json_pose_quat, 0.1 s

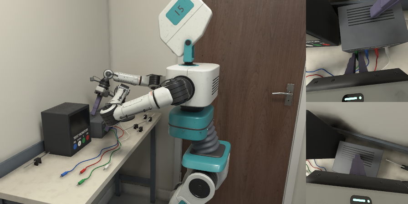R 662 -1 118, 19 41 -89, 35 -88 -32, 0. L 534 41 50, 39 10 -92, 24 -97 -1, 10. Base. Camera -253 1155 561, 39 -89 -25, -91 -41 1
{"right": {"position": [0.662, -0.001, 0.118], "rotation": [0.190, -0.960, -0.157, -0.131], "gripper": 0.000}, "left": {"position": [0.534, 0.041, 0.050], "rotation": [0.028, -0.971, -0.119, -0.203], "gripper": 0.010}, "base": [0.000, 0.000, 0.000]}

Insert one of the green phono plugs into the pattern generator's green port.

{"right": {"position": [0.660, -0.003, 0.108], "rotation": [0.187, -0.962, -0.155, -0.121]}, "left": {"position": [0.548, 0.044, 0.055], "rotation": [0.029, -0.966, -0.122, -0.224], "gripper": 0.000}}
